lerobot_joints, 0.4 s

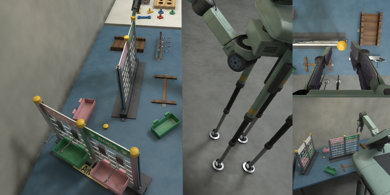R joints 49 119 -73 51 -78 105 8, 825 -195 399, 26 0 -97, 1 -100 0, 44. Torso joints 586. Base. Camera 627 915 931, 8 -66 -75, -99 -12 0
{"j1.pos": 49.4, "j2.pos": 119.2, "j3.pos": -73.4, "j4.pos": 50.6, "j5.pos": -77.7, "j6.pos": 105.3, "j7.pos": 8.3, "grip.pos": 37, "t1.pos": 585.7, "forward.pos": 0.0, "left.pos": 0.0, "turn_left.pos": 0.0}

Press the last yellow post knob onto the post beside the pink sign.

{"j1.pos": 56.8, "j2.pos": 119.3, "j3.pos": -67.6, "j4.pos": 62.7, "j5.pos": -73.8, "j6.pos": 106.2, "j7.pos": 22.5, "grip.pos": 37, "t1.pos": 586.7, "forward.pos": 0.2, "left.pos": -0.3, "turn_left.pos": 0.0}
